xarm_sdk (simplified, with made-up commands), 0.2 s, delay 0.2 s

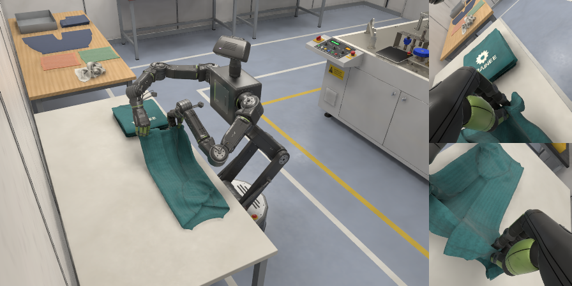R 534 -23 168, 0 -11 -99, 0 99 -11, 0, tips 15 36 125, 21 51 126, 1 50 126, -12 47 122, -28 49 109. L 352 -17 168, 0 -10 -100, -1 100 -10, 0, tips 13 -38 124, 22 -52 126, 3 -52 126, -13 -47 122, -27 -49 109. Base. Camera 987 1573 1274, -39 -72 -58, -89 46 2
right.set_servo_cartesian([534.4, -22.9, 167.7, -173.8, 0.1, -179.7])
right.set_gripper_position(0)
right.move_thumb(14.9, 36.4, 124.6)
right.move_index(21.4, 51.1, 125.9)
right.move_middle(1.5, 50.3, 125.6)
right.move_ring(-12.5, 47.3, 122.1)
right.move_little(-28.0, 49.3, 109.0)
left.set_servo_cartesian([352.1, -16.9, 168.5, -174.3, 0.1, -179.6])
left.set_gripper_position(0)
left.move_thumb(12.8, -38.1, 124.2)
left.move_index(21.6, -51.8, 126.1)
left.move_middle(3.1, -52.4, 125.7)
left.move_ring(-12.9, -46.9, 122.1)
left.move_little(-27.1, -48.6, 109.3)
base.move(0.0, 0.0, 0.0)

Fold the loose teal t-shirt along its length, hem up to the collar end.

right.set_servo_cartesian([534.8, -12.5, 176.4, -173.5, 0.3, -179.7])
right.move_thumb(20.8, 78.9, 100.6)
right.move_index(18.1, 26.0, 113.0)
right.move_middle(5.4, 38.0, 118.9)
right.move_ring(-12.4, 46.9, 121.8)
right.move_little(-27.8, 49.8, 109.0)
left.set_servo_cartesian([352.4, -8.0, 176.9, -173.9, 0.1, -179.6])
left.set_gripper_position(3)
left.move_thumb(20.6, -78.8, 100.2)
left.move_index(18.7, -28.1, 113.6)
left.move_middle(5.1, -39.9, 119.6)
left.move_ring(-12.8, -46.5, 121.9)
left.move_little(-27.1, -48.5, 109.3)
base.move(0.1, 0.0, 0.0)
